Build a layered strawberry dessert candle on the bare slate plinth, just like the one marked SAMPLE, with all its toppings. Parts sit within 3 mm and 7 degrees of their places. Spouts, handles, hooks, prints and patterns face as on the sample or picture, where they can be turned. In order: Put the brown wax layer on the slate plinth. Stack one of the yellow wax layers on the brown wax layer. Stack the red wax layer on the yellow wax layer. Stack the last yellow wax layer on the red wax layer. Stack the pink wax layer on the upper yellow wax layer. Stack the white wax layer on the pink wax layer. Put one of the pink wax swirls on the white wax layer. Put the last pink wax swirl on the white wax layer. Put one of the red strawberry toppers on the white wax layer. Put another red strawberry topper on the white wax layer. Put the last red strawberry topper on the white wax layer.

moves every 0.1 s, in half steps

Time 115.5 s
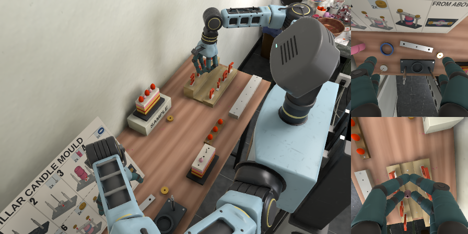C551 R522703476487598488425499567000t519494631i519507631m481510631r481482631e606651483 L454692337500600500552500585112t519566631i519434631m481434631r481566631e490622271

R502506370496450501500
R500506370498450498500
R500506370498450498500t500502498i500497498
R500508370498450498500t500501498
R502508370498450500500t500501499
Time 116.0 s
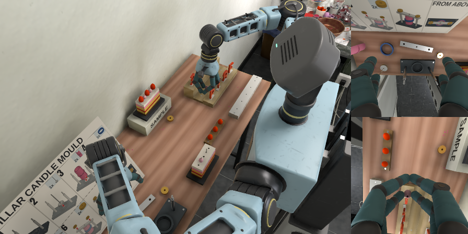C551 R522704452492598484408499540000t519494630i519507631m481510631r481482631e598647484 L454692337500600500552500585112t519566631i519434631m481434631r481566631e490622271

R502506370498450500500
R502506370496452501500e414470495
R502506370496452499500i500497499
R502506370498452498500
R502506370498450500500t500502499
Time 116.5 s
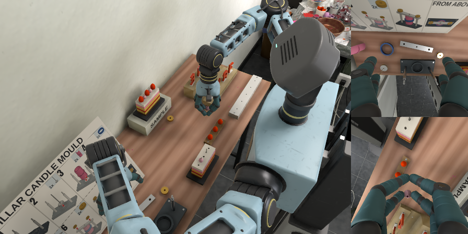C551 R522706423500598483400500501000t519494630i519507630m481510631r481482631e579641482 L454692337500600500552500585112t519566631i519434631m481434631r481566631e490622271

R500506370498450500500
R502508370496450501500e379478448
R503508376496452499500e382484437
R504512384496456499500
R503514400498462500500
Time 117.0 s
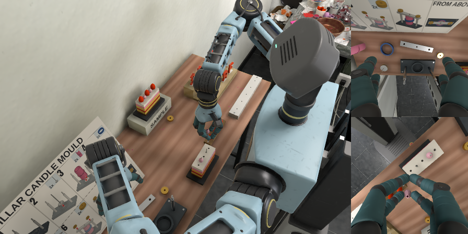C551 R522707397506598484406500467000t519494630i519507630m481510631r481482631e554637472 L454692336500600500552500585112t519566631i519434631m481434631r481566631e491622271

R502516420498470500500
R503516447498480500500
R503514469496488501500i500496499
R504510487
Rt500502500
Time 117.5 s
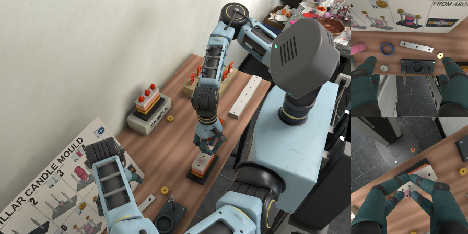C551 R522710386509598484412500453000t519494630i519507630m481510631r481482631e544638464 L454692336500600500552500585112t519566631i519434631m481434631r481566631e491622271

R504502499
hold
hold
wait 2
R503500504
R505502503
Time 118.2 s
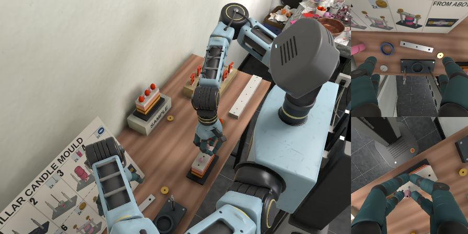C551 R522711386509598483412500453000t519494631i519507631m481510631r481482631e544639464 L454692336500600500552500585112t519566631i519434631m481434631r481566631e491622271

hold
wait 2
R500500500
hold
R498504498
R500510498
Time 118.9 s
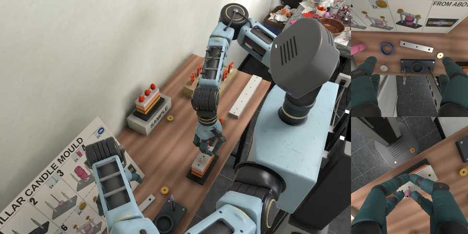C551 R521712386509598483412500453000t519494631i519507631m481510631r481482631e544639464 L454692336500600500552500585112t519566631i519434631m481434631r481566631e491622271

R500514498
R502518498
R502520500
R502522500
R502524502
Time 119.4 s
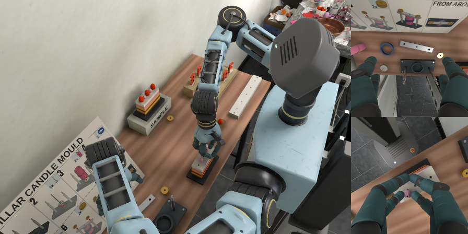C551 R521716385509598483412500453000t519494631i519507631m481510631r481482631e542641464 L454692336500600500552500585112t519566631i519434631m481434631r481566631e491622271

R502522502
R502518502
R502514502
hold
hold
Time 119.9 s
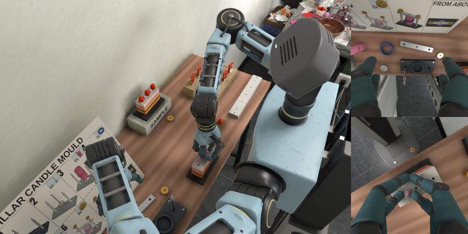C551 R521719386509598483412500453000t519494631i519507631m481510631r481482631e542643463 L454692336500600500552500585112t519566631i519434631m481434631r481566631e491622271

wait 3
Rt500502499
Rt500498500i500501499m500499499r500503499
R502498500t500490501i500510501m500505500r500500499
Rt500485500i500515500m500509500r500498500
Rt500487500m500509500
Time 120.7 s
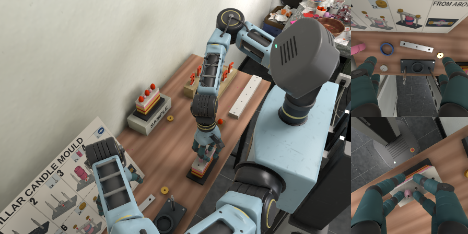C551 R521719385509598483412500453017t519483631i519516631m481516631r481482631e542643463 L454692336500600500552500585112t519566631i519434631m481434631r481566631e491622271

Rt500493500i500508500m500506500
Ri500503500
hold
Rt500501500
Ri500499500
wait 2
R504498501t500501500
R504494501
R504488501
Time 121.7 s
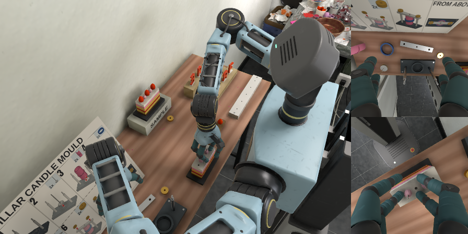C551 R521719385509598483412500453024t519480631i519520631m481520631r481481631e542643463 L454692336500600500552500585112t519566631i519434631m481434631r481566631e491622271

R502482502
R504472510502500502500e511480504
R508464521504500501500e520474511
R513464542507500503500e537472524
R519470564509502505500
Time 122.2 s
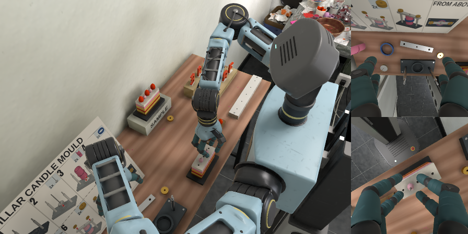C551 R522714387508598485412500453024t519480631i519520631m481520631r481481631e545639465 L454693336500600500552500585112t519566631i519434631m481434631r481566631e491623271

R528486591511502506500
R533504610511502506500
R537522621511500504500
R538534627511500502500e614526559
R540542627511500502500e623532554
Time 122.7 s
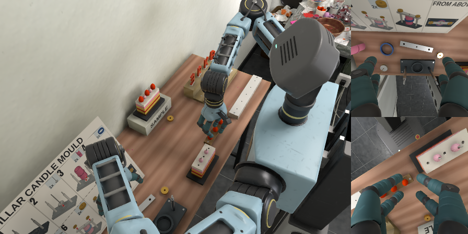C551 R527713408504600491411499453024t519480631i519520631m481520631r481481631e565640478 L454692337500600500552500585112t519566631i519434631m481434631r481566631e491623271

R540544625511502504500e627534541
R539546617511502504500e621538530
R536544605511502504500e611538517
R529540586
R523536565509500503500
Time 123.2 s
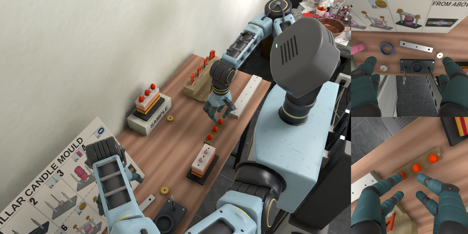C551 R535723434500600497411499454024t519480631i519520631m481520631r481481631e590648484 L454692337500600500552500585112t519566631i519434631m481434631r481566631e491623271

R513528540e537526502
R508520521e516520501
Re502514500
hold
hold
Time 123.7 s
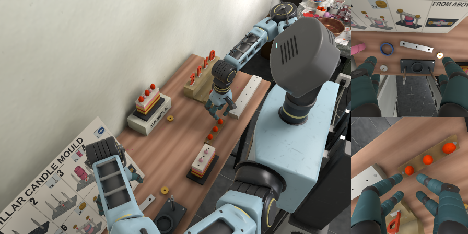C551 R536727440500600500411500454024t519480631i519520631m481520631r481481631e595652484 L454692337500600500552500585112t519566631i519434631m481434631r481566631e490622271

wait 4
R502500498
hold
hold
hold
R502504500t500498500i500502500m500502500r500497500
R502510500
R502520500t500498500
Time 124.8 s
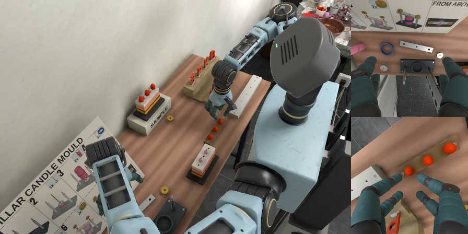C551 R536728439500600500411500454026t519479631i519521631m481521631r481479631e595652485 L454692337500600500552500585112t519566631i519434631m481434631r481566631e490622271

R502528500
R502532498
R500530498
R502522500
R502512500
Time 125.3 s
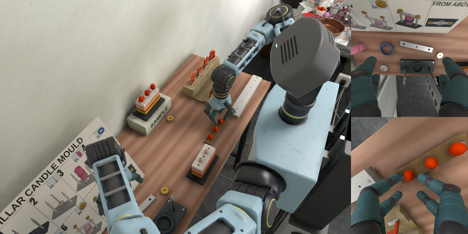C551 R536734439500600500411500454028t519478631i519522631m481522631r481478631e592653485 L454692337500600500552500585112t519566631i519434631m481434631r481566631e490622271

R502506500
hold
hold
hold
Rt500505500i500495500m500495500r500505500
hold
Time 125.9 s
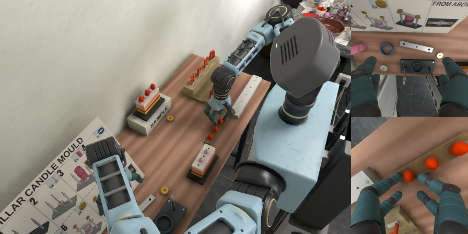C551 R536735439500600500411500454026t519479631i519521631m481521631r481479631e592654485 L454692337500600500552500585112t519566631i519434631m481434631r481566631e490622271

Rt500505500
Rt500505500i500496500m500495500r500505500
Rt500505500i500496500m500495500r500505500
Rt500505500i500496500m500495500r500505500
Rt500500499i500501500m500495500r500505500
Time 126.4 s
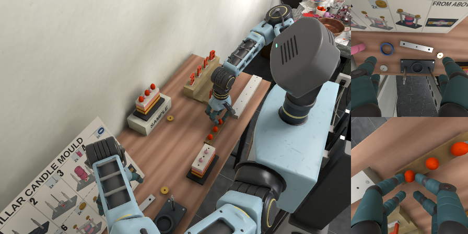C551 R536735439500600500411500454015t519486632i519516631m481514631r481486631e592654485 L454692337500600500552500585112t519566631i519434631m481434631r481566631e490622271

Rt500499499m500495500r500505500
Rm500495500r500505500
Rm500495500r500505500
Ri500499500m500495500r500505500
Rm500499500r500501500
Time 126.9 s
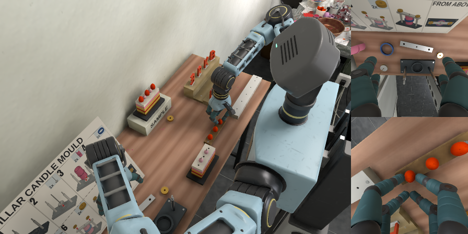C551 R536735439500600500411500454017t519485631i519518631m481507631r481492631e592654485 L454692337500600500552500585112t519566631i519434631m481434631r481566631e490622271

Rt500504499i500492498m500494497r500506497
Rt500509497i500486495m500488494r500512494
Rt500511496i500483493m500485492r500515492
hold
Rr500514493
Rm500486493
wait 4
R502498500
R502496500
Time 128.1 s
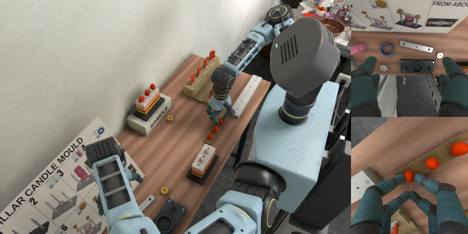C551 R536735439500600500411500454012t519487630i519515631m481505630r481494630e592654485 L454692337500600500552500585112t519566631i519434631m481434631r481566631e490622271

R502492498
R502486498
R501478496500502500500
R496466489500508500500
R490454475500514500500
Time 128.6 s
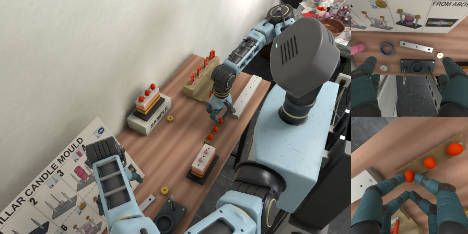C551 R536732439500600500411500455012t519487630i519515631m481505630r481494630e593653485 L454692337500600500552500585112t519566631i519434631m481434631r481566631e490622271

R478444453500520500500
R468438432500524500500e417460492
R458438410500530500500e383452480
R449442395500532500500e364450467
R445444384500534500500e356454452
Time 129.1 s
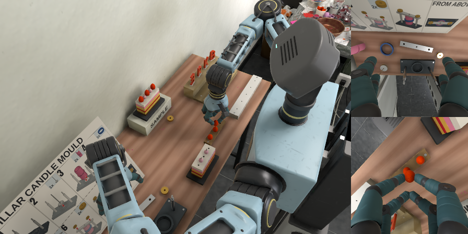C551 R530720427500600501405500470012t519487630i519515631m481505630r481494630e575645482 L454692337500600500552500585112t519566631i519434631m481434631r481566631e491622271

R443446380498534500500e362460439
R444446376498536500500e370464427
R446448377498536500500e382466419
R455452378498536502500e395470411
R461460383498534502500e412472412
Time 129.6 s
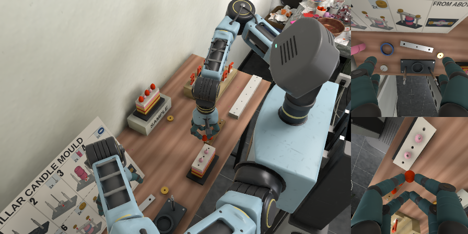C551 R517708400501600501400501497012t519487630i519515631m481505630r481494630e548637467 L454692337500600500552500585112t519566631i519434631m481434631r481566631e490622271

R474478395496532503500
R483496414496530503500
R491516439498524500500
R495528462498520500500
R499530482
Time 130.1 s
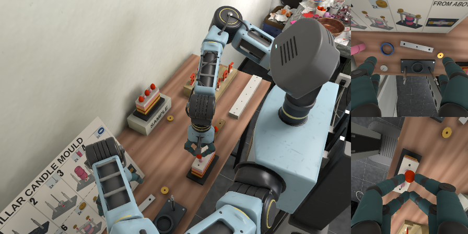C551 R513708382501600501402500518012t519487630i519515631m481505630r481494630e536635453 L454692336500600500552500585112t519566631i519434631m481434631r481566631e490622271

R501524494498506502500
hold
hold
hold
hold
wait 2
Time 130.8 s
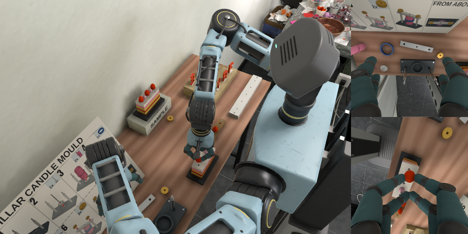C551 R513711382500600500402500520012t519487630i519515631m481505630r481494630e535636452 L454692336500600500552500585112t519566631i519434631m481434631r481566631e491622271

hold
R505500503
hold
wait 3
R502502500t500517492i500474487m500476485r500524485
R502504500t500526485i500462475m500465472r500535472
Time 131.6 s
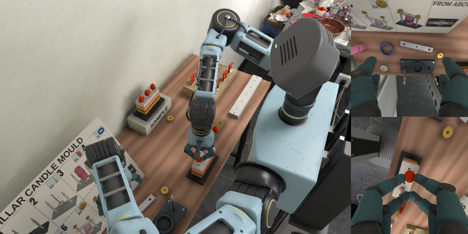C551 R513711382500600500402500520012t519487630i519515631m481505630r481494630e535636452 L454692336500600500552500585112t519566631i519434631m481434631r481566631e491622271

R504512499t500528483i500460471m500462468r500538468
R504518501i500460471
R504524501
R502524502t500526484
R502522500
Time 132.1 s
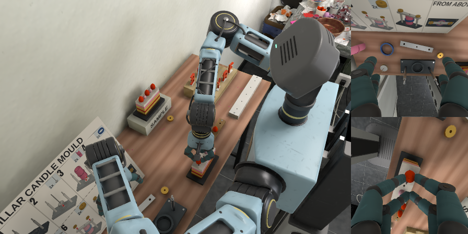C551 R513715382500600500402500520010t519488629i519514630m481504630r481495630e534638452 L454692336500600500552500585112t519566631i519434631m481434631r481566631e491622271

R502518500
R502516500
R504514501
R504514501
R502516502
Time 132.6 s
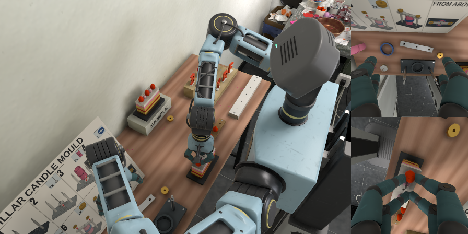C551 R513718382500600500402500520010t519488629i519514630m481504630r481495630e533640452 L454692336500600500552500585112t519566631i519434631m481434631r481566631e491622271

R502514502
R502512502
hold
R502510502
hold
hold
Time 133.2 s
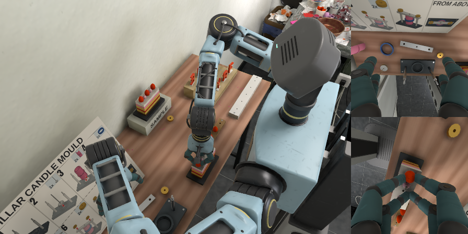C551 R513719382499600500402499520010t519488629i519514630m481504630r481495630e533641452 L454692336500600500552500585112t519566631i519434631m481434631r481566631e490622271

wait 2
R502504502t500514494i500477489m500478487r500522487
R502500502t500499500i500499500m500501500r500501500
Rt500498500i500502500m500502500r500498500
R504500501t500496500i500504500m500504500r500496500
Rt500492501i500508500m500513500r500487500
Rt500490501i500509500m500513500r500487500
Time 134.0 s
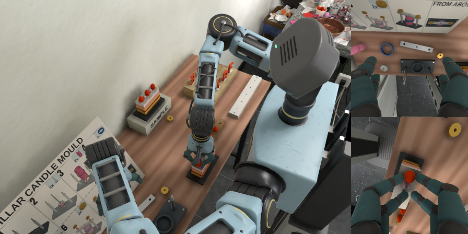C551 R513719382500600500402500520023t519481630i519520631m481513631r481488631e533641452 L454692336500600500552500585112t519566631i519434631m481434631r481566631e490622271

Rt500493501i500506500m500512500r500488500
Rt500499501i500501500r500493500
hold
hold
R502496500e502490500
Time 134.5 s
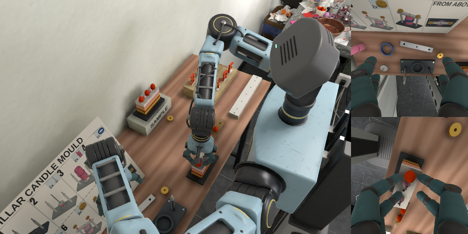C551 R513719382500600500402500520029t519478631i519523631m481522631r481478631e533640452 L454692336500600500552500585112t519566631i519434631m481434631r481566631e491622271

R502494500
R502488500
R502480502
R501466506
R502454510500498500500
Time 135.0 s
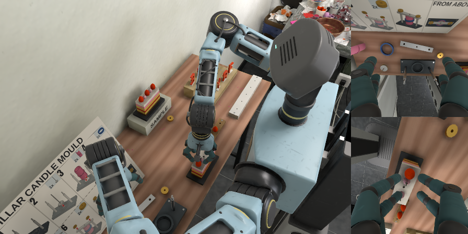C551 R513715382500600500402500520028t519478631i519522631m481522631r481478631e534638452 L454692336500600500552500585112t519566631i519434631m481434631r481566631e491623271

R504452526500490500500
R508460543500482500500
R512482571500472500500
R520504594500464500500
R532524612500458500500e582518587
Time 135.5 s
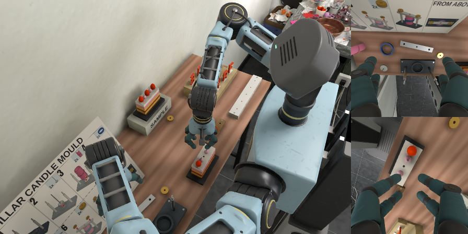C551 R515710394499600500400499503028t519478631i519522631m481522631r481478631e542637461 L454692336500600500552500585112t519566631i519434631m481434631r481566631e491623271

R543538620500454500500e596522587
R552546623502452500500
R557550620502450500500
R556550612502452500500
R552552601502456498500
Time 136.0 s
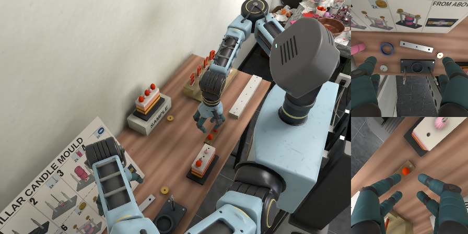C551 R525719419499600499405499469028t519478631i519522631m481522631r481478631e565643479 L454692337500600500552500585112t519566631i519434631m481434631r481566631e491623271

R545548582502466498500
R535542561502474498500
R521530539502484500500
R512520520502490500500
hold
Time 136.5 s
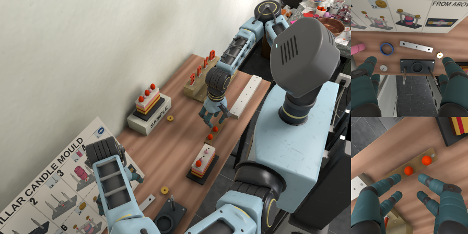C551 R530727430500600499411500454028t519478631i519522631m481522631r481478631e580649484 L454692337500600500552500585112t519566631i519434631m481434631r481566631e490622271

hold
hold
R502500500
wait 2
R502504500
R502512500
R502522500
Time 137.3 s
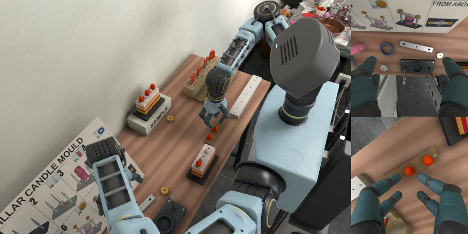C551 R530728430500600500411500454028t519478631i519522631m481522631r481478631e579649484 L454692337500600500552500585112t519566631i519434631m481434631r481566631e490622271

R502530500e487506498
R502532500
R502530500
R502520500
R502512500
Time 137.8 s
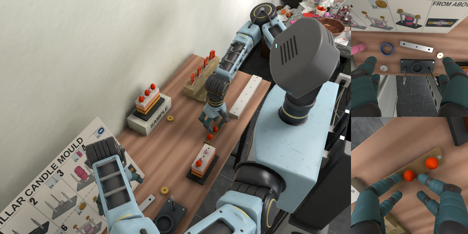C551 R530734430500600500411500454028t519478631i519522631m481522631r481478631e577651483 L454692337500600500552500585112t519566631i519434631m481434631r481566631e491622271

R502506500
hold
hold
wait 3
Rt500505500i500496500m500496500r500504500
hold
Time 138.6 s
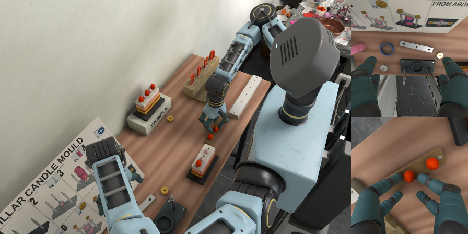C551 R530735430500600500411500454027t519479631i519522631m481521631r481479631e577651483 L454692337500600500552500585112t519566631i519434631m481434631r481566631e491622271

Rt500505500
Rt500505500i500496501m500496501r500504501
Rt500505500i500496501r500504501
Rt500505500i500496500m500496500r500504500
Rt500501500i500499500m500495500r500505500
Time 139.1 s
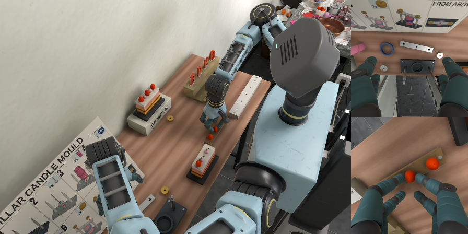C551 R530735430500600500411500454015t519486632i519517632m481515631r481485631e577651483 L454692337500600500552500585112t519566631i519434631m481434631r481566631e491622271

Rt500499500m500495500r500506500
Rm500495500
Rm500495500r500505500
Rm500495500r500506500
Rm500495500r500506500
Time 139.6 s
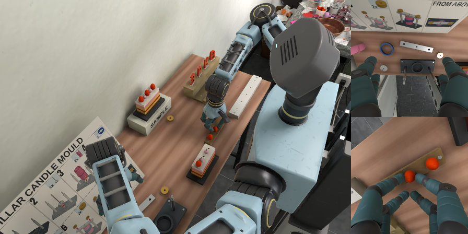C551 R530735430500600500411500454016t519485631i519517632m481508631r481493631e577651483 L454692337500600500552500585112t519566631i519434631m481434631r481566631e490622271

Rt500502499i500498499m500499499r500501499
Rt500506498i500492497m500494497r500506497
Rt500510497i500486495m500488494r500511494
Rt500511495i500482493m500485492r500515492
Rt500510496
